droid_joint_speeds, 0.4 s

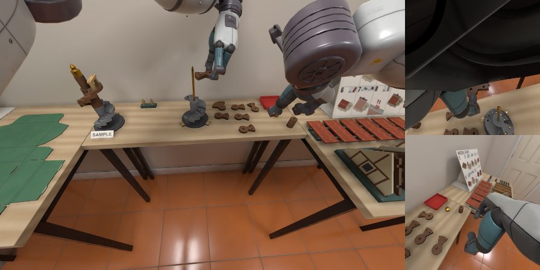R joints 162 57 -116 140 -102 108 -16, 577 -282 165, 31 6 -95, 12 -99 -2, 27, tips 24 25 133, 25 91 135, 9 55 93. L joints 149 3 -112 63 148 -115 -110, 701 -60 229, -6 29 -95, 99 11 -3, 18, tips 25 -32 133, 26 -84 135, 9 -56 79. Torso joints 284. Base. Camera 256 -5 432, 68 -4 -73, -6 -100 0

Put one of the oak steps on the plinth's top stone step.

[0.01, 0.00, 0.01, 0.00, 0.01, 0.01, 0.00, 0.77, 0.000, 0.000, 0.000, 0.000, 0.000, 0.000, 0.000, 0.000, 0.000, 0.43, -0.28, -0.76, -0.01, 0.15, 0.02, -1.17, 0.98, 0.000, 0.000, 0.000, 0.000, 0.000, 0.000, 0.000, 0.000, 0.000, -0.004, 0.000, 0.000, 0.000]
